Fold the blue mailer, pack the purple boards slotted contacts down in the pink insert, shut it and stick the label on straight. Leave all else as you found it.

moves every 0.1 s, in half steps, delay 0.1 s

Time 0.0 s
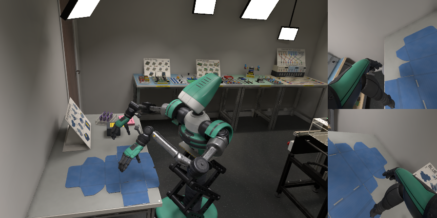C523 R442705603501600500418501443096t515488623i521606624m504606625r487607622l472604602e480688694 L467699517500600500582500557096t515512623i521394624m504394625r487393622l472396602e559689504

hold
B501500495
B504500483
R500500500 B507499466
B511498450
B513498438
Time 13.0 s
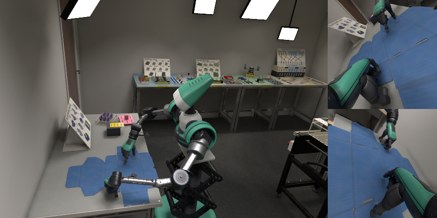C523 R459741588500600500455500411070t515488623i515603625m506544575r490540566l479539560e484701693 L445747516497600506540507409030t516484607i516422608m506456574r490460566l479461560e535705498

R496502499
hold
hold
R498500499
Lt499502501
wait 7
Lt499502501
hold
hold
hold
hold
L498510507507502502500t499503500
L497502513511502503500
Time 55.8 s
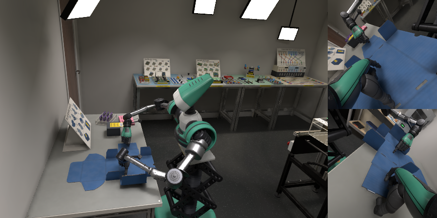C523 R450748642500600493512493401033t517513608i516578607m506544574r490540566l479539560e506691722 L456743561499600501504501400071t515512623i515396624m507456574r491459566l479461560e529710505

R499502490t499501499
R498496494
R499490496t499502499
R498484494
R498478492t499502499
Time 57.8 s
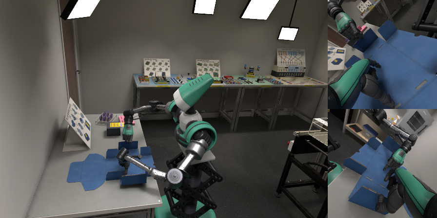C523 R456728615500600493512494401025t515521605i516578607m506544574r490540566l479539560e494692712 L456743561499600501504501400071t515512623i515395624m507456574r491459566l479461560e529710505

R500512484493500498500t501499501i501496500
R496478507481500499500t501500500i501490500 Lt501486503
R491456536472500497500t501501500i500499500
R484458558466500497500t501503499i500500499m500500498r500500498l500500499
R482474573465500495500t500504499i500499499l500500498
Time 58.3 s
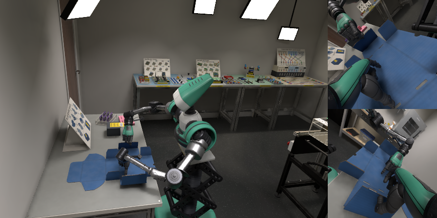C523 R456726614501599483512483402025t516517607i517572607m506544574r490540566l479539560e496693714 L456743561499600501504501400071t515512623i516395624m507456574r491459566l479461560e529710505

R480494582463498493500t501507499i501496499m500500497r500501498 Lt501486503
R482504571467498494500i501496500r500501498l500501498
R486506541481500497500t501498501i500500501m500500502r500500502l500500502
R493502512493500498500t500500501i500497502l500500502
Rt500502501i500496501
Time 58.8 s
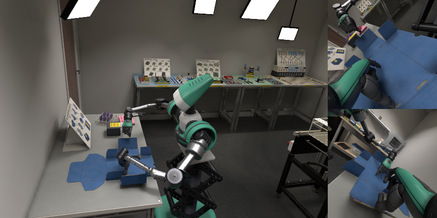C523 R453723630504590456511456411020t517522606i517571607m506544573r490540565l479539559e509690724 L456743561499600501504501400071t515512623i516395624m507456574r491459566l479461560e529710505

hold
Rt501504500i500499500 Lt500486503
Rt501508497i501491496m500500498r500500498l500500499 Lt500488503
Rt502515494i503485493m500500497r500500497l501500497 Lt500489503
Rt500499500i500499500m500500501r499500500l501500500
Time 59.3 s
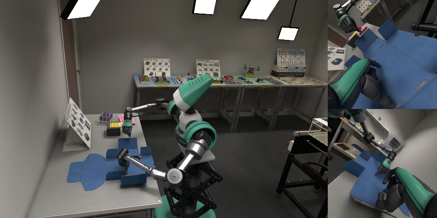C523 R453723630505590456511456411012t517528606i517566607m506544574r490540566l479539559e509690724 L456743561499600501504501400071t515512623i516395624m507456574r491459566l479461560e529710505

Rt500495502i499507503m500500502r500500501l500500501 Li500513503
Rt499492503r500500502
Rl500500501
R496502499 Lt500489502
hold
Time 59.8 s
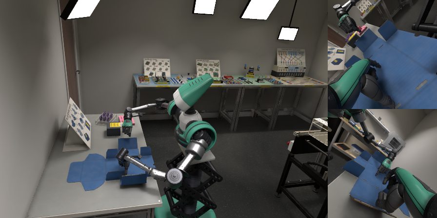C523 R453723630505590457511456411012t517527606i518566607m506544574r490540566l479539559e509690724 L456743561499600501504501400072t515513623i515396624m507456574r491459566l479461560e529710505

hold
Lt500489503
Lt500490502
hold
hold
Lt500491502
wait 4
Lt499492502
R496502493 L502524491 B500499499
R493502483500498500500 L501524481499498498500 B498497495
R490502470500496500500 L503524466498496499500 B496494491
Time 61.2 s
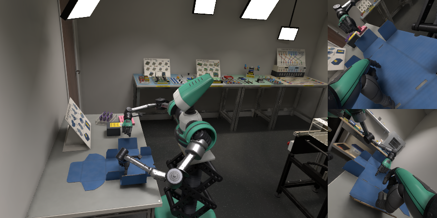C523 R453723629505590457511456411013t517527606i518566607m506544574r490540566l479539560e508691724 L456743561499600501504501400072t515513622i515395624m507456574r491459566l479461560e529710506

R487502458500494500500e466518472 L504524453498494499500t499492502 B495492487
R484500448500494500500 L506524445499492496500 B494490483
R482500441500492500500 L504524437499492496500t500493502 B493489481
R484500440500492500500 L504526437497492497500 B492488481
R486502448500494500500 L506526443498494499500 B493489483
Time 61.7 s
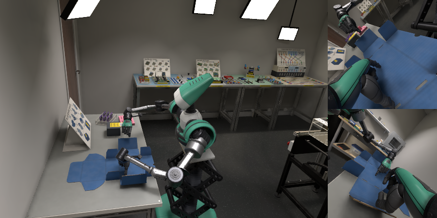C523 R453723629505590457512456411013t517527606i518566607m506544574r490540566l479539560e507697724 L456743561499600501504501400072t515513622i515396624m507456574r491459566l479461560e530709509

R487502458500496500500 L504526451499494498500t499494501 B494491486
R490500470 L503526464t500494501 B496494490
R493502481500498500500 L500526477497498497500
R496502491 Lt500494501
hold
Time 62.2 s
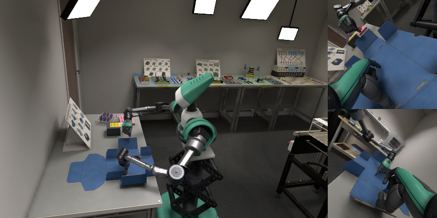C523 R453723630505590457511456411013t517527606i518566607m506544574r490540566l479539560e507699725 L456743561499600501504501400072t515513622i515396624m507456574r491459566l479461560e531708510

hold
hold
L498502499500500500500
Lt500495501
Li501512503
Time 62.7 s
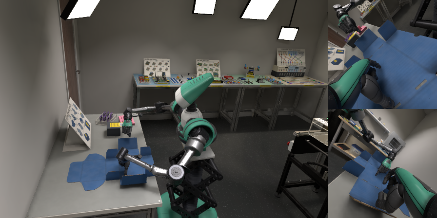C523 R453723629505590457511456411013t517527606i518566607m506544574r490540566l479539560e507699725 L456743561499600501503501400066t515509623i515401625m507456574r491459566l479461560e531708510

R496508516494498500500 L501516496499500498500t500500501
R492518539485496498500 L501526496
R488528555480496495500 L501530496497500497500t500501500
R486530555478496495500 L500532494t501500499
R488532532484496496500 L500532494
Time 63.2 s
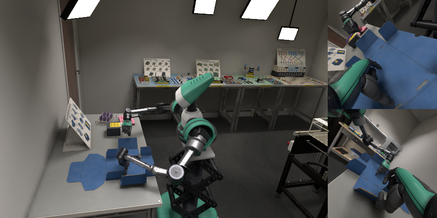C523 R451727638508584446513445417013t517527606i518566607m506544574r490540566l479539560e511702727 L456743561499600502503502400066t515510623i515402626m507456574r491459566l479461560e531708511

R494532502493498498500t500501500i500499500 Lt501499500
R499530482t500505500i500495500 Lt502497501
R501530479
R500524484i500495500
R499516488i500495500 Lt502498500
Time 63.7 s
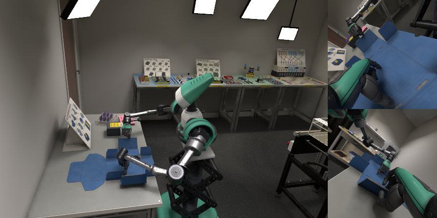C523 R452734637509582443513442419006t517531606i518562608m506544574r490540566l479539560e512705725 L456743561499600502503502400066t515510623i515402626m507456574r491459566l479461560e530708511

R496508493t500501500i500495500
R497504495t500502500i500495500
Rt500503500i500495500 Lt502498501
Rt500504500i500495500 Lt502497501
Ri501495500
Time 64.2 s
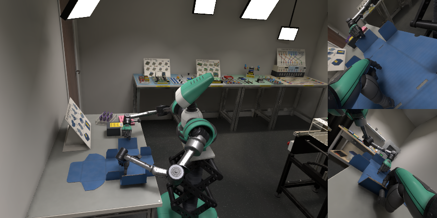C523 R452735636509582443513442419000t517535606i519556608m506543573r490540566l479539560e512706724 L456743561499600502503502400066t515510623i515402626m507456574r491459566l479461560e530708511

Rt500503500 Lt502498501
R498496494504500501500t500503500 Lt502498500
R499484490509500502500t500500499i500498498
R500470484513500501500t502508495i502491494m500500499r500500498l500500498e487474506
R500460477517500502500t503516489i504484488m500500497r500500497
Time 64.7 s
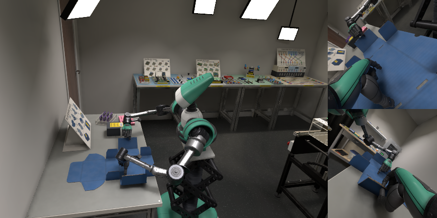C523 R452733635508584446513446417000t517537606i519552608m506543574r490540566l479539560e511705725 L456743561499600502503502400066t515510623i515401626m507456574r491459566l479461560e530708511

R502452468523500502500t503519487i504482486m500500497l501500497
R504446462528500505500m500500497r500500497
R506444453530500504500t503521486i504481485m500500497r500500497l501501497
R508448446530500504500m500500497r500500497
R509454440530500504500i504481485m500500497r500500497l500500498
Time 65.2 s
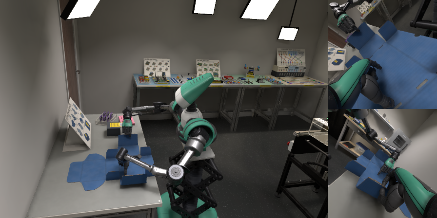C523 R454721627506594466515466407000t518538606i519551608m506544569r490540561l479540555e504697723 L456743561499600501503501400066t515510623i515401625m507456574r491459566l479461560e530708511

R510460435528500505500m500500497r500500497l500500498
R510466435526500505500
R509476440524500504500t503519488i504482486m500500498l500500498
R504488462517500502500t501509495i501491494m500500499l501500500
R499498488t500499500i500499500m500500501r500500501l500500501
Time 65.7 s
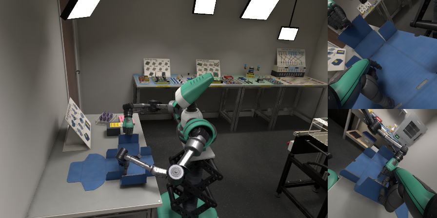C523 R457712612501600491516491402000t517537606i520551609m506544565r490540558l479540552e491689709 L456743561499600501503501400066t515510623i515401625m507456574r491459566l479461560e530708511

R494498508i500501500e502490508
R493490514t500498500i498502500
R493468512t500498500i499503500
R495446512t500496500i499504500
R511456493502518499500t500491500i499511499m500499503r500500502l500500502 Lt503499500
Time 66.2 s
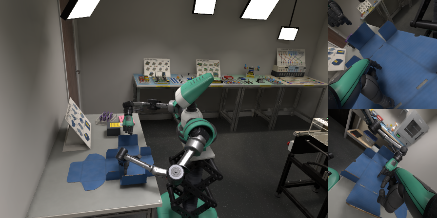C523 R456708615501600491516491402000t517535606i519554609m506544566r490540559l478540554e491687710 L456743561499600501503501400066t515510623i515401625m507456574r491459566l479461560e530708511

R533486468502542499500t499488501i498515499m500500505
R549512450501558498500t499485501i498518499m500500506r500501504
R554518446499562498500t498486503i498516499m500501505r500501504l500500502
R555518448499562498500t499492501i499510499
R555518450500562500500t499498499l500500502
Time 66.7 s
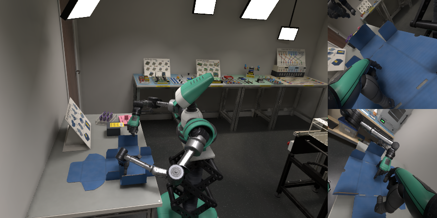C523 R467706606498600492476492403029t516516609i516576608m506543573r490541564l478540556e492683712 L456743561499600502503502400066t515510622i515401625m507456574r491459566l479461560e530708511

R556520452499564498500r500500502l500500502
R556524454499564498500t500501499
R554534461499564498500
R550546468500564500500l501499501e470504417
R545560476502564499500e473512412
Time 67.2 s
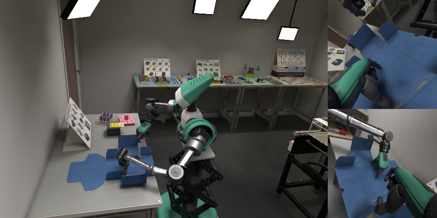C523 R482712596495600494428492431030t515516607i516579607m506544574r490541566l478540559e486682701 L456743561499600502503502400066t515510622i515401625m507456574r491459566l479461560e530708511

R541570483501562498500
R543582482501552498500
R546592479502538499500
R544602478502522499500e506550436
R535608483e510546460
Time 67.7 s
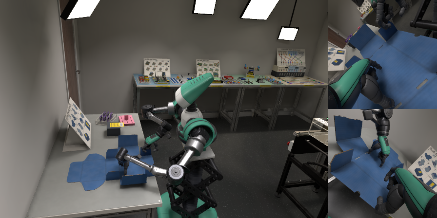C523 R494731592493600497406493467030t516516607i516579607m506544574r491541566l479539559e482690679 L456743561499600502503502400066t515510622i515401625m507456574r491459566l479461560e530708511

R520596489e510538483
R507574494e509530496
R498544499e506516500
hold
R498510501
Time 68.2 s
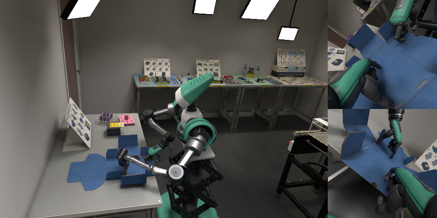C523 R498749590492600497405492469030t516516607i516579606m506544574r491541566l479539559e484698674 L456743561499600502503502400066t515510622i515401625m507456574r491459566l479461560e530708511

Ri499500503
hold
hold
hold
Ri499500503
hold
hold
Ri499501503
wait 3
Ri499501504
hold
hold
Ri499502503
hold
hold
Li501507502
hold
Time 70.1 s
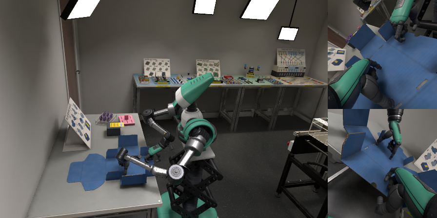C523 R498749590492600496405491469030t516516607i516578608m506544574r491541566l479539559e484698674 L456743561499600502503502400066t515510622i515401625m507456574r491459566l479461560e530708511

Ri499502502
hold
Li501506501
Ri499502502 Li501505501
Li501504501
hold
Ri499502503 Li501504501
hold
Li501503500
hold
Ri499503503 Li501502500
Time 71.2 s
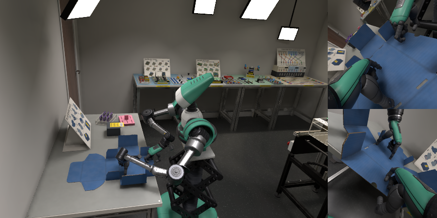C523 R498749590492600496405491469030t516516607i516578607m506544574r491541566l479539559e484698674 L456743561499600501503501400066t515510622i515401625m507456574r491459566l479461560e530708511

Li501503501
Li501504501
Li501505502
Li501506502
hold
hold
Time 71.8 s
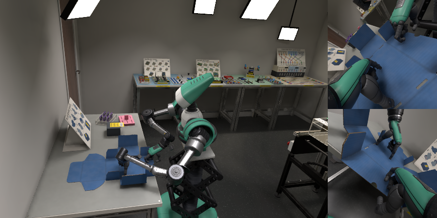C523 R498749590492600496405491469030t516516607i516579607m506544574r491541566l479539559e484698674 L456743561499600501503501400066t515510622i515401626m507456574r491459566l479461560e530708511

hold
Li501505501
Li501504501
hold
hold
Li501503500
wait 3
Li501505501
Li501506502
hold
Li501508502
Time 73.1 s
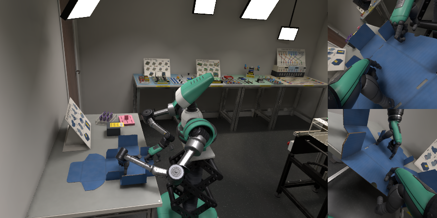C523 R498749590492600496405491469030t516516607i516579607m506544574r491541566l479539559e484698674 L456743561499600501503501400066t515510622i515401625m507456574r491459566l479461560e530708511

hold
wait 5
R493502496
R488494493
R483498490
R482506494
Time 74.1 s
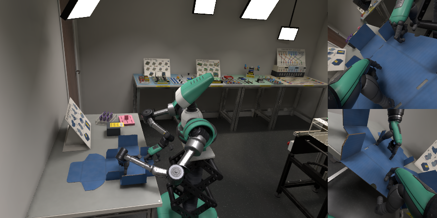C523 R497748589493600497405492469031t516516607i515580610m506544574r491541566l479539559e484698674 L456743561499600502503502400066t515510622i516401625m507456574r491459566l479461560e530708511

R484510496i500500499
R484510496i500500499
R484508496
R485504498
R489496499501500502500i499503501
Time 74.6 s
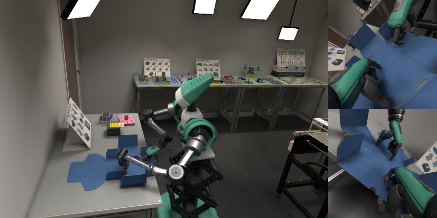C523 R495749588493600497405492469030t516516607i516577607m506544574r491541566l479539559e484698674 L456743561499600502503502400066t515510622i515401625m507456574r491459566l479461560e530708511

R492488500498502507500i499504501
R493480498495502514500i500501500
R493474498495502520500t500501499i500499499
R491472498492502525500e494482487
R489472499493502527500e494480485
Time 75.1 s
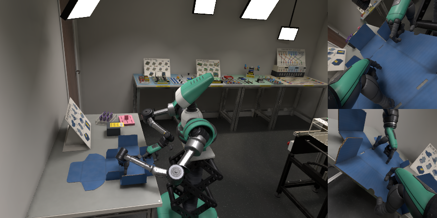C523 R494744588482598494406481470032t516514608i516579608m506544574r491541566l479539559e484697673 L456743561499600502503502400066t515510622i515401625m507456574r491459566l479461560e530708511

R487470497493504527500
R482468496492504525500t499502499i500497500
R478466495494504522500i501495500
R472466495495506520500t499502499
R465470495496506516500i500495500
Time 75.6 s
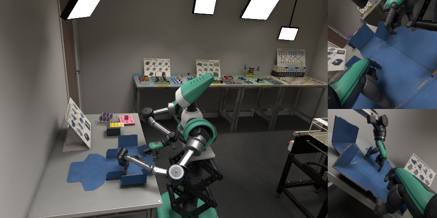C523 R491736588461592489412460474032t516513608i516575607m506544574r491541566l479539559e483693669 L456743561499600502503502400066t515510622i515401625m507456574r491459566l479461560e530708511

R459472494497506511500i500495501
R452478492498508507500t500503500e495480503
R448486491i501495500
R446498492501506498500i501494500
R444510492504506491500 Lt505498501
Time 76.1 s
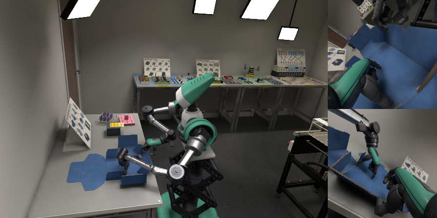C523 R485728586456589489414454479027t516514608i517568608m506544574r491541566l479539559e482688669 L456743561498600501503502400066t514510622i514401625m507456574r491459566l479461560e531708511

R456510491504506482500i500495500
R469506494506504476500i500495500
R478506495506502467500t499500500i500495500e500500516 Lt503498500
R485506498507500463500i501495500
R491504498507500463500i501494500
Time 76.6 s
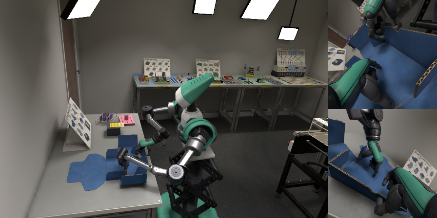C523 R478731585474597494406474480023t516514608i518561608m506544574r491541566l479539559e482689672 L456743561499600501503501400066t515510622i515401625m507456574r491459566l479461560e530708511

R498502501507500465500i501494500
R500500500507500471500t500501500i501494499
R500500500505500478500t500501500i500499499
R500500500503498487500t500507500i501496497m500500499r500500499l500500499
Rt501515497i502491493m500500497r500500497l500500498
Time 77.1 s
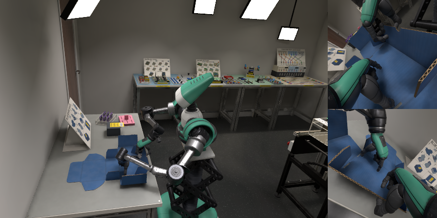C523 R480732586499600499402498479020t516513609i519554607m506544574r491541566l479539559e482691674 L456743561499600501503502400066t516510622i516401625m507456574r491459566l479461560e530708511

R498498501t501523494i503485489l501500497
R499496502t501521494i503487491m500500497r499500497
R499498502t502518493i503487494m500500497r499500497l501501497
R496500501t503520489m500500497
R496506499t503521487i502489494m500500497r500500497l500500498
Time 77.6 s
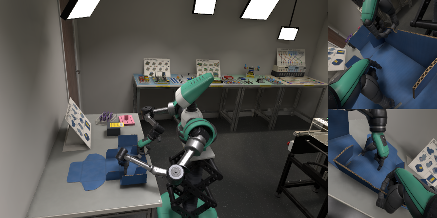C523 R481731586500600500402500479000t517529609i521542601m507544569r490540562l479539555e482691674 L456743561499600501503501400066t516510622i516401625m507456574r491459566l479461560e530708511

R494512500t502521485m500500497r500501497l500500498
R492516500i503488492m500500497l500500498
R492518500m500500497r500501497l500501498
hold
Ri502488494m500501498r500501498l500501499
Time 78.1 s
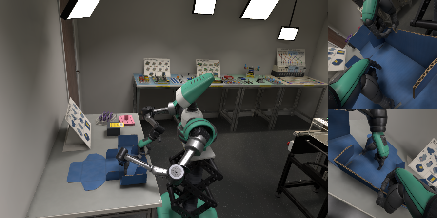C523 R482732586500600499402500478000t518530610i521543600m507544565r490541558l479540552e482691674 L456743561499600501503501400066t515510622i515401625m507456574r491459566l479461560e530708511

R489516499
hold
Rr500501499l500501499
Li502508502
R487516499502502499500
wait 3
R489500499t502517489i502491496
R489480499t500506497i500496499e496484499
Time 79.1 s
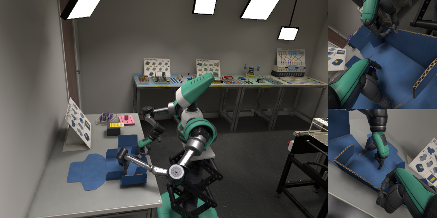C523 R482732586500600500402500478000t518530610i521543600m507545563r490543556l478542551e482691674 L456743561499600501503502400066t515510622i515401625m507456574r491459566l479461560e530708511

R490450501t500500499i500500499e493472498
R492428500t500499499i500500498e493466496 Li502508502
R498444501t500498498i500501498e495474495
R498480499t500495500i499509504m500499503r500499502l500499502
Rt499492499i498518505m500499507r500497504l500499503
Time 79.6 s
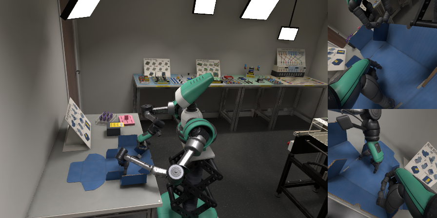C523 R481721587500600500402500479000t518529609i521544601m507545563r490543556l478542551e481686673 L455743561499600502503502400066t516510622i516401626m507456574r491459566l479461560e530708511

Rt499492499i498520505m500498507r500498506l501498506
Rt499496498i497515503m499500506r500499504l500499504 Li501507501
Rt500501498m499500505l500500503 Li500507501
Rt500504498r500500502l500500502
R499502496t500505499m500500502
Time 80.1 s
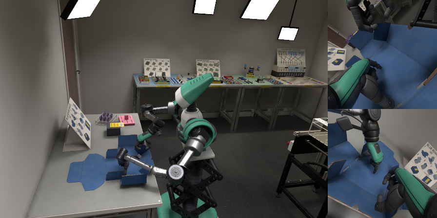C523 R480720587500600500402500479018t517521607i518566607m506543572r490540562l478540556e481686673 L456743561499600501503502400066t516510622i516401625m507456574r491459566l479461560e530708511

Rr500500502
Rr500500502l501500501 Li500508502
Rr500500502
Rr500500502
Rl500499501
hold
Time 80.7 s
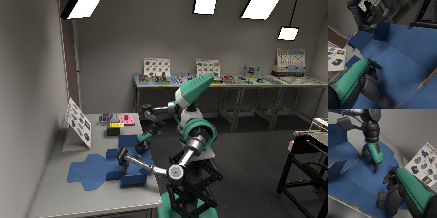C523 R481720586500600500402500479014t517527606i518567607m506543574r490540566l479540559e481686673 L456743561499600501503501400066t516510622i515401626m507456574r491459566l479461560e530708511

hold
Li501507501
hold
hold
hold
hold
Li500508502
R496502499
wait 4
R495502497 L501530496
R491502496 L497530495 B498499500
R486502493 L492530492 B495499499
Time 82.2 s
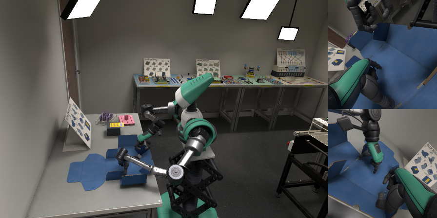C523 R481721586500600500402500479014t517526606i518567607m506543574r490540566l479539559e481686673 L456743561499600501503501400066t516510622i516401626m507456574r491459566l479461560e530708511

R479502491 L485530490i500507501 B491498499
R477500490 L482530486 B488498499
R472500489 L477530485 B487497500
R470500489 L476530486 B486497500
R470502487 L475530484 B487496499
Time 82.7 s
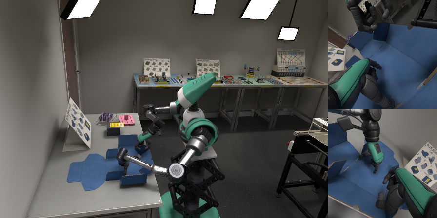C523 R481721586500600500402500479014t517526606i518567607m506543574r490540566l479539559e485685674 L456743561499600502503502400066t516510622i515401625m507456574r491459566l479461560e531707514

R474502488 L479530485i500508502 B488497499
R479502491 L484530488 B490498499
R482504494 L487530491 B492499500
R488502495
hold
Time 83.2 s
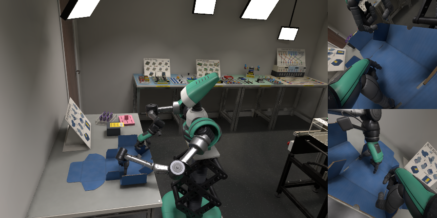C523 R481721586500600500402500479014t517526606i518567607m506543574r490540566l479539559e491685675 L456743561499600502502502400066t515510622i515401626m507456574r491459566l479461560e533706519

hold
Li501507501
hold
hold
hold
